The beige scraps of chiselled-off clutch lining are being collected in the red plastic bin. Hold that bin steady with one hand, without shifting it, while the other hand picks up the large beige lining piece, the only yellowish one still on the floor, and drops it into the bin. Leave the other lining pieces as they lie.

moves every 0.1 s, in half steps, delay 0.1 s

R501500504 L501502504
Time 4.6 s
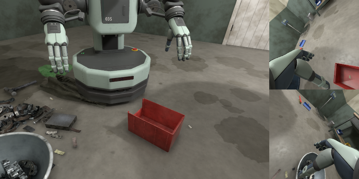C532 R451545361500600500532500405080t513490603i518589604m503590605r489590602e403449427 L540540383500600499468501595081t513510603i518411604m503411605r489410602e542445465

R498500502m500499500
Ri498500500m500484499r500491501
Ri496500500m500463488r500464495
Ri496500500m501452468r502446473
Ri497500500m502463463r502455456
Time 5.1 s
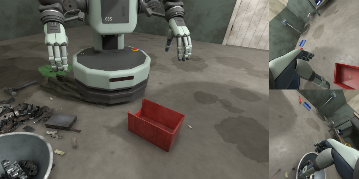C532 R451545361500600500532500405074t513490603i515589604m503564600r489568602e403449427 L540540383500600499468501595081t513510603i518411604m503411605r489410602e542445465

Rm502482472r502478459
Rr501496477 L498500502
Rm500498494
Rm500500496r500500497
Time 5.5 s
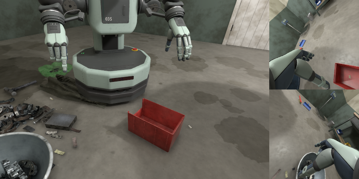C532 R451545361500600500532500405060t513490603i513589604m505536567r491534557e403449427 L540540383500600499468501595081t513510603i518411604m503411605r489410602e542445465

Rm500500496
Li501500500r500509501
Lm501500500r500536496
Li502500500m502500500r502554473
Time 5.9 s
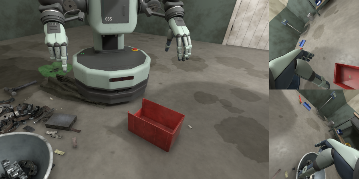C532 R451545361500600500532500405060t513489603i513589604m505536562r491534555e403449427 L540540383500600499468501595081t513510603i518411604m503411605r489415603e542445465

Lr502546457
Lr502523461
Lr501505479
Lr500501493
